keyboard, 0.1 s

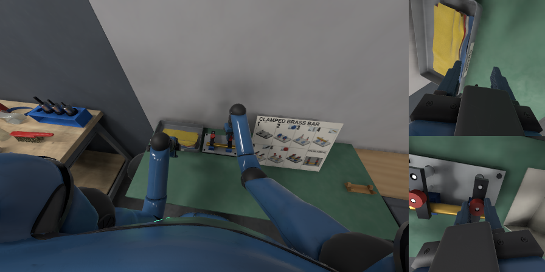R 161 690 481, 0 100 0, 98 0 20, 28. L -155 648 370, 5 93 37, -6 37 -93, 58. Base. Head 9 54. Camera 1621, 0 81 58, 100 0 0

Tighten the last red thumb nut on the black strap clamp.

R> e9 x28
